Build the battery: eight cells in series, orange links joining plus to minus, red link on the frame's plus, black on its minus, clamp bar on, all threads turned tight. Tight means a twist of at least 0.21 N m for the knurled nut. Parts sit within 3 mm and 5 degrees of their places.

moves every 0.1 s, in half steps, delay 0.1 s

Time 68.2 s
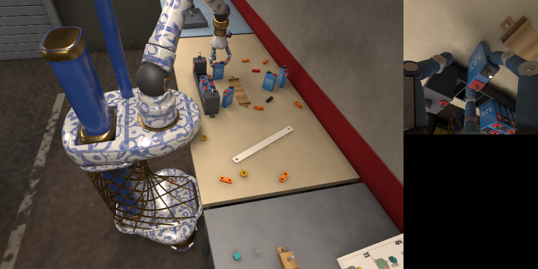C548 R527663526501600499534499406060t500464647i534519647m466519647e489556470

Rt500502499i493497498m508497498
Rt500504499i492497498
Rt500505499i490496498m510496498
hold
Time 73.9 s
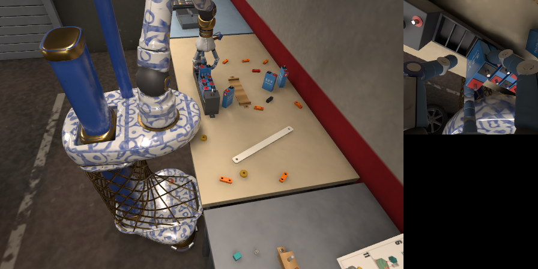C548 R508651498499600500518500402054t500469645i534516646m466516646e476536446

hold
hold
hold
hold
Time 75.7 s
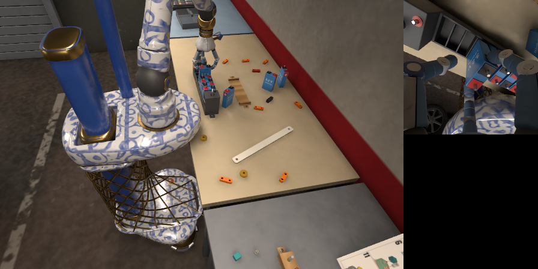C548 R508651498499600500518500402054t500469645i534516646m466516646e476536446

R500508500
R498514501
R499520502
R499526502
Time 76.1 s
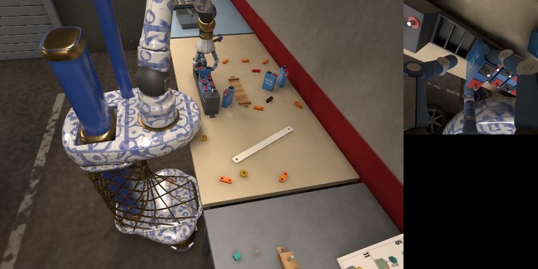C548 R508654498499600500518500402054t500469645i534516646m466516646e476537447

R500530500
R500526500
R500518500
R498508499
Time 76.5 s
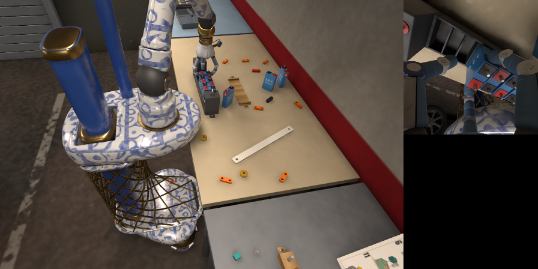C548 R509661498499600500518500402054t500469645i534516646m466516646e478539451

hold
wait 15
R500500500t500499500i492499498m508499498
Rt500493501i498502500m502502500
Rt500487501i504506500m496506500
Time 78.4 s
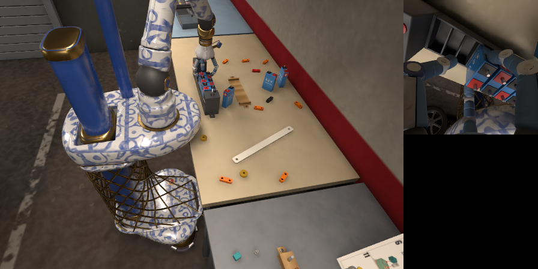C548 R508662499499600500518500402054t500469645i534516646m466516646e479539452

Rt500486501i506507500m494507500
Rt500491501i506506500m494506500
Rm496503500
R500488500i501501500
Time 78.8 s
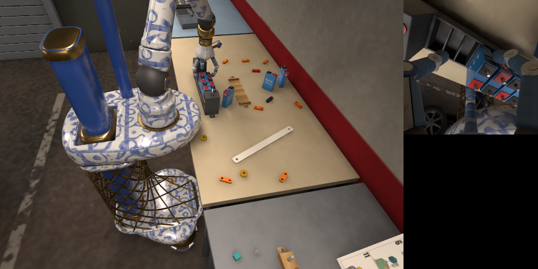C548 R508661499499600500518500402074t500454646i539523646m461522646e478539452

R502474501t500498500i501501500m498501500
R504454499
R508440500500502500500t500499500
R525440501501506498500
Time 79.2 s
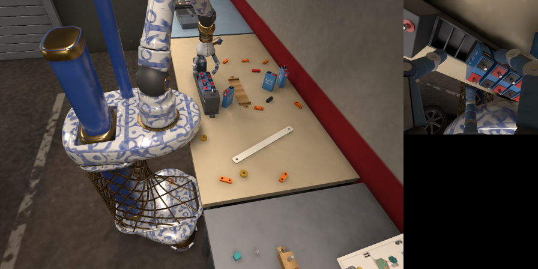C548 R509656499499600500518500402079t500452647i541524646m459524646e477537449

R545446503501512498500
R572462503502520499500
R596474506505528497500
R608488508506532495500
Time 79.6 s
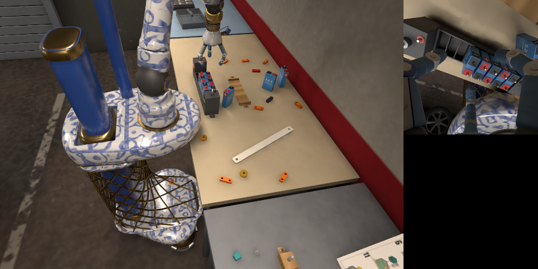C548 R519644499501600501508501400080t500452647i541524646m458524646e478536445

R613496507506532493500
R611506506508532494500
R611510504509532497500
R611514506509532497500
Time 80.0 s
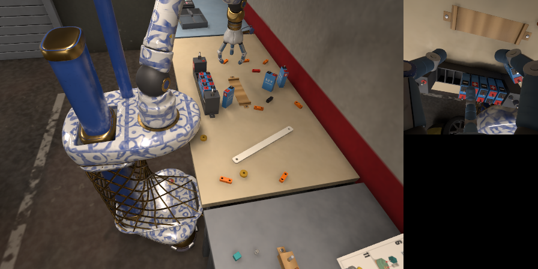C548 R543643501505600505484506401080t500452647i541524646m458524646e487541450

R613516507507532496500
R615518507509532497500
R611518506509530497500
R609516506509530497500
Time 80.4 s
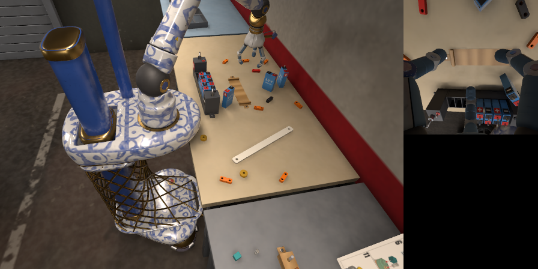C548 R568646502508599509461512409080t500452647i541524646m458524646e500551457

R603516506509530497500
R584514504509524497500
R566510503507518498500
R543506503505514497500
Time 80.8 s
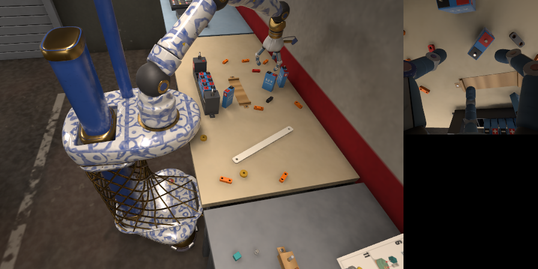C548 R590649503512598513443518420080t500452647i541524646m458524646e513564460

R527506502505508497500
R513502500
R504500501
R499500502500500500500
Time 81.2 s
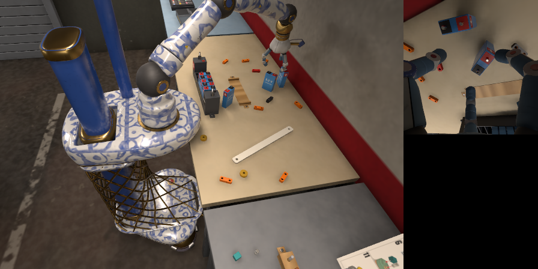C548 R597650503513598515438520424080t500452647i541524646m458524646e517568460

hold
hold
R500506500
R500516500
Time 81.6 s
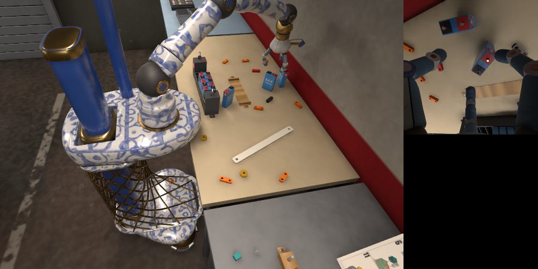C548 R597650504513598515438520424080t500452647i541524646m458524646e518569460

R500532500500502500500
R499542498
R498538499
R500530500t500503500i498498500m502499500
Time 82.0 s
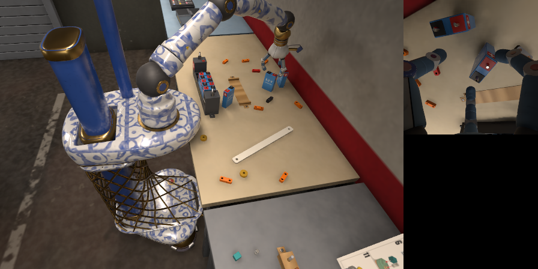C548 R597658503513598515437520425080t500452647i541524646m458524646e518571461

R500522500t500509500i493495500m507496500
R501516498t500512500i490494500m510494500
Rt500512500i490494500m510494500
Rt500506500i495497500m509495500
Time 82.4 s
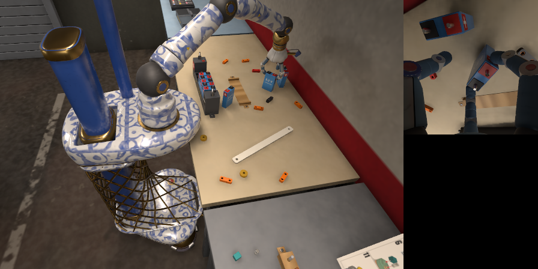C548 R597662503513598515438520424063t500462647i534520646m465520647e519573461

Rt500501500i499500500m502500500
R500500500t500502499i495498499m506498499
Rt500505498i490496498m509496497
hold
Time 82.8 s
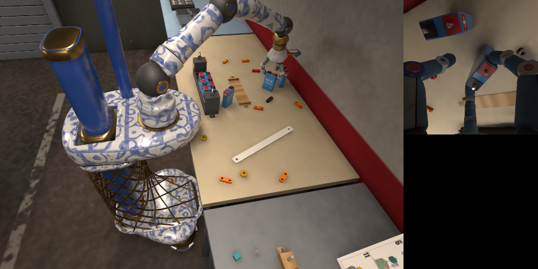C548 R597662503513598515438520425058t500467646i534518647m466518647e519573461

hold
Rm509498498
Rt500501500
Ri491498498
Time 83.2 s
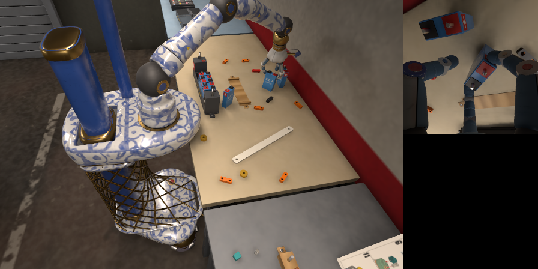C548 R597662503513598515437520425053t500471645i533516646m466516646e519573461

hold
R500496500
R498486501
R489472501500498500500
R469452499500490500500
R444438500500484500500
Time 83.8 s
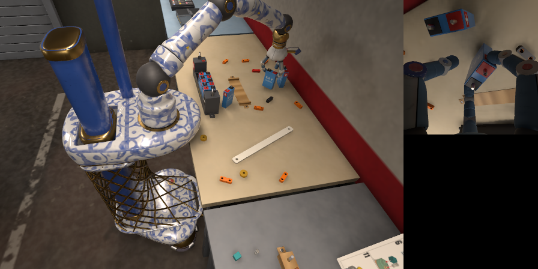C548 R595659504513598515439520424053t500471645i533516646m466516646e518571461

R418436500500478500500
R402440500500472500500
R391446501498468501500
R387454501498466501500
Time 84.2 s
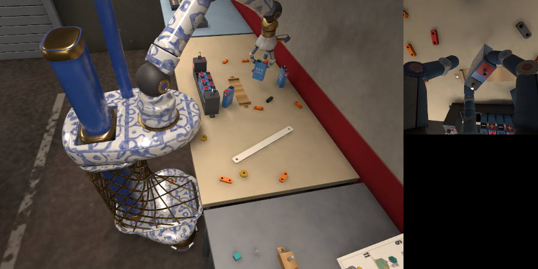C548 R577646504511598518453521414053t500471645i533516646m466516646e506555456

R385460501499466502500
R385462499499468502500
R383462500498468501500
R383464500498466501500
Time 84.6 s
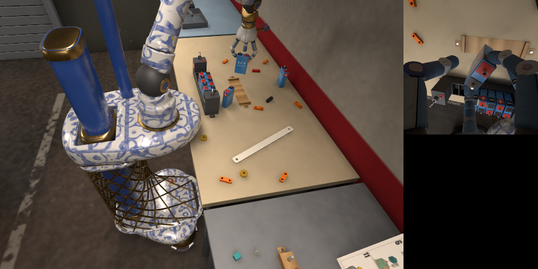C548 R551637504507598520476521405053t500471645i533516646m466516646e491541448

R383466500497466503500
R385468501499466504500
R389472502499468502500
R394480499498470501500
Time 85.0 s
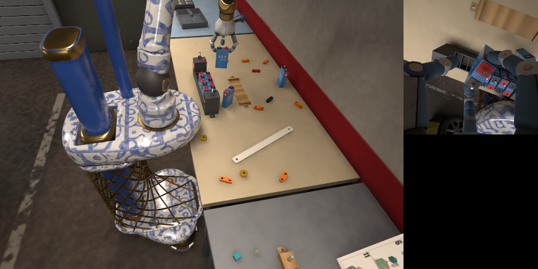C548 R526630505501598521500521402053t500471645i533516646m466516646e479534438

R410492500498474501500
R433506501499480502500
R462514501499488502500
R484516499
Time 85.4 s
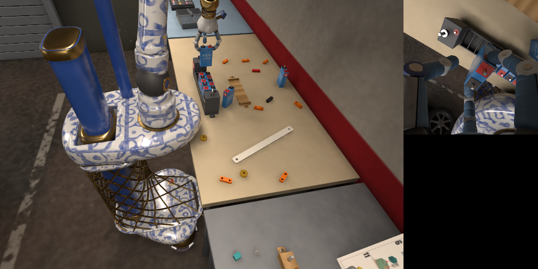C548 R508630505497598520517520404053t500471645i533516646m466516646e472531431

R494510498
hold
R500498500
hold
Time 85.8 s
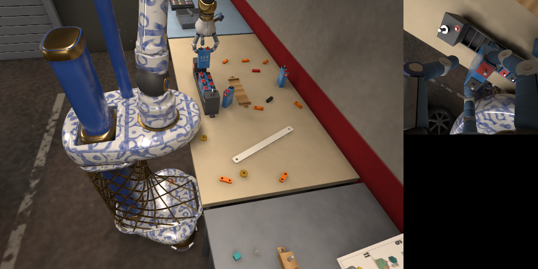C548 R507632505497598520518520404053t500471645i533516646m466516646e472531432

hold
hold
hold
hold
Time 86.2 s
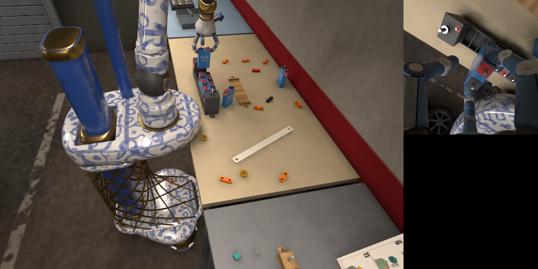C548 R507632505497598520518520404053t500471645i533516646m466516646e472531432

hold
hold
hold
hold
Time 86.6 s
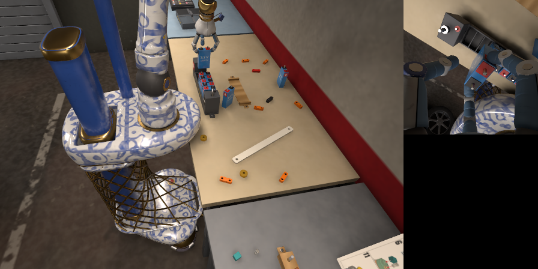C548 R507632505497598520518520404053t500471645i533516646m466516646e472531432

hold
hold
hold
hold
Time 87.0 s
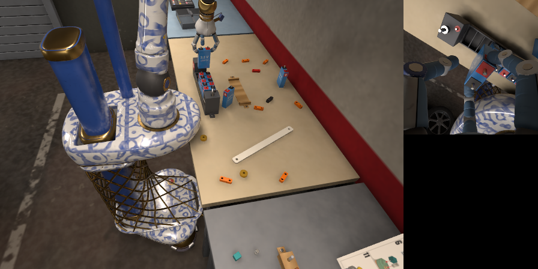C548 R507632505497598520518520404053t500471645i533516646m466516646e472531432

hold
hold
R502508501
R502522501499500502500
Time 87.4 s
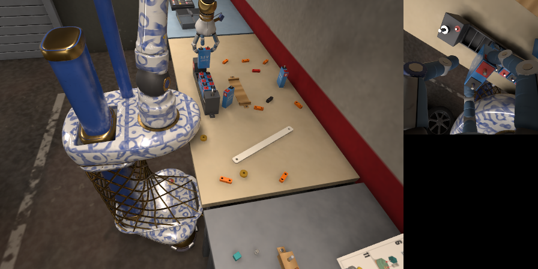C548 R507632505497598520518520404053t500471645i533516646m466516646e472531432

R502540501
R502554501
R500558500
R499554498
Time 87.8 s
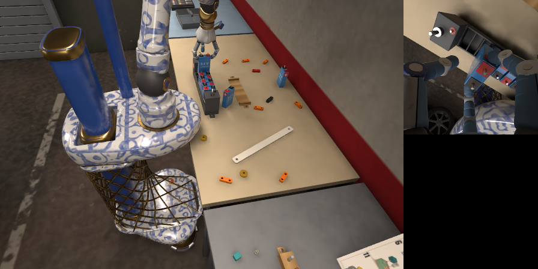C548 R507643505496598519518520404053t500471645i533516646m466516646e475533437

R499538498
R500520500
R500508500
hold
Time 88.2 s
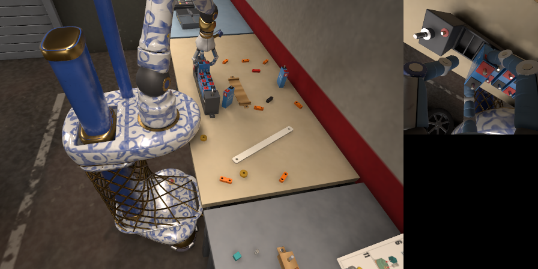C548 R507650505496598519518520404053t500471645i533516646m466516646e477535442

hold
hold
hold
hold
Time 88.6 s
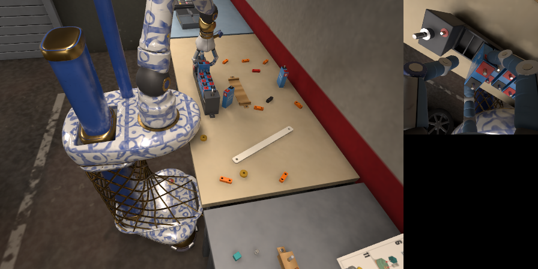C548 R507651505496598519518520404053t500471645i533516646m466516646e477535442

hold
hold
hold
hold
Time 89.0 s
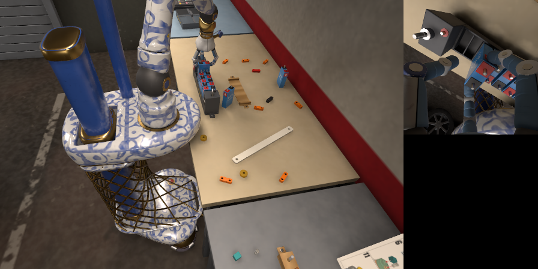C548 R507651505496598519518520404053t500471645i533516646m466516646e477535442

hold
hold
hold
hold
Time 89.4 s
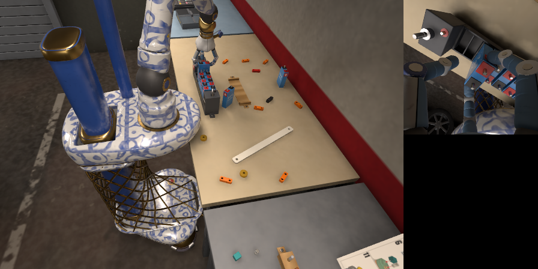C548 R507651505496598519518520404053t500471645i533516646m466516646e477535442

hold
hold
hold
hold
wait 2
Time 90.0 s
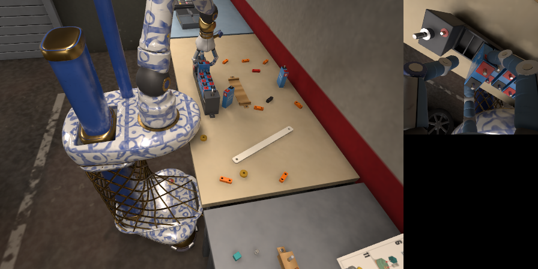C548 R507651505496598519518520404053t500471645i533516646m466516646e477535442

hold
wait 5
R500500500501500498500
R500502500
R501506498
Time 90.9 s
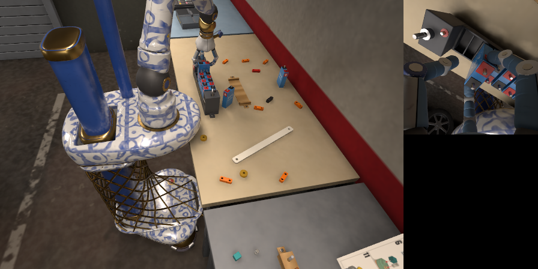C548 R507651505496598520518520404053t500471645i533516646m466516646e477535442

R501514498
R500522500
R500528500
R500530500
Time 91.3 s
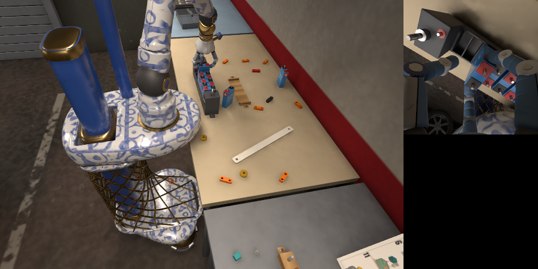C548 R507654505497598520518520404053t500471645i533516646m466516646e478536444

R500526500
R499516502
R498508499
hold
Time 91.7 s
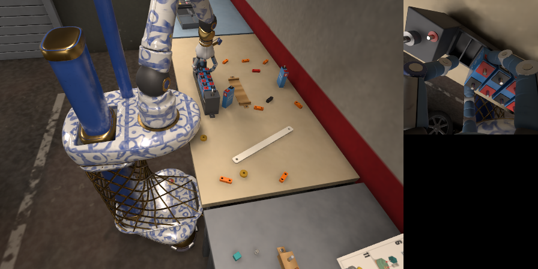C548 R508660505497598520518520404053t500471645i533516646m466516646e481538447

hold
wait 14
R500500500t500499500i492499498m508499498
Rt500493501i498502499m503502499
R500500500t500485502i504505500m497506500
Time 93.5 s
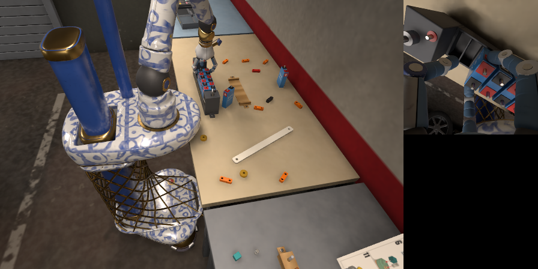C548 R507661505497598520518520404053t500471645i533516646m466516646e481538448

Rt500484501i506506500m494506500
Ri506505500m494505500
R500498500m496503500
R500488500t500499500i502501500m499501500
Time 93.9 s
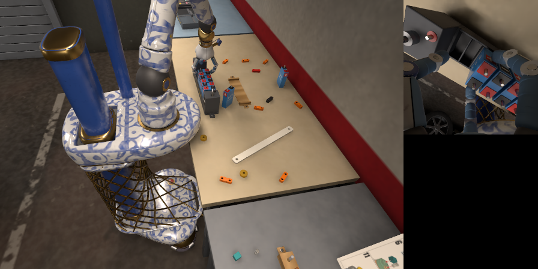C548 R507661505497598520518520404074t500455646i539522646m461522646e481538448

R500472500t500498500i502501500m499501500
R502454501500496500500
R508442500501492498500i501501500
R522442503498478491500
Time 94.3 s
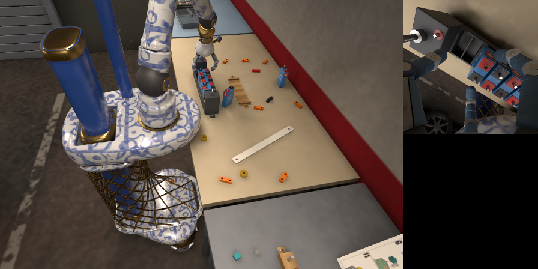C548 R507655505497598520519520404079t500452646i541524646m459524646e479536444

R536448505498460485500
R554458508498438479500
R566468509495422474500
R572480511492414470500
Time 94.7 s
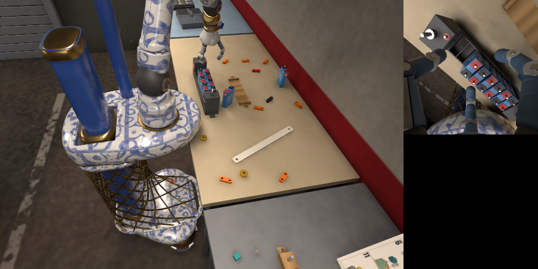C548 R515643506501598519549516414079t500452646i541524646m459524646e478534440

R572488511492414470500
R570494511490414470500
R569496508488414471500
R569500508485414473500
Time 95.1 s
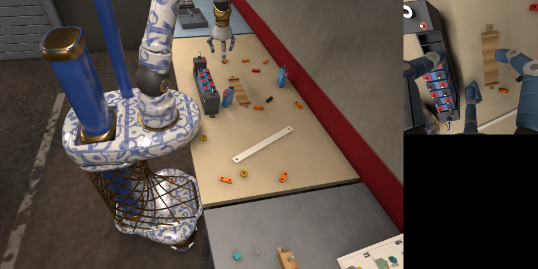C548 R531640508512598516593495463079t500452646i541524646m459524646e483536442

R569504508483414472500
R569506506481414473500
R567508506479414473500
R566510503476416474500
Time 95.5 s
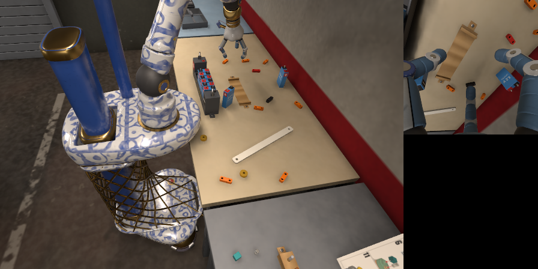C548 R547641510521597514592476529079t500452646i541524646m459524646e491540445

R568510504474416475500
R568510502472418475500
R568508502470418476500
R569508500468416476500
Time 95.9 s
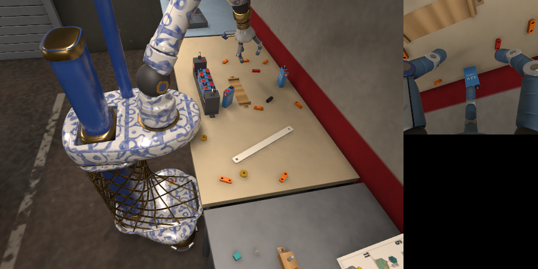C548 R562643510530595511551474582079t500452646i541524646m459524646e499545447

R571510499465420477500
R573510499463420476500
R573508499461420478500
R575508500458420479500
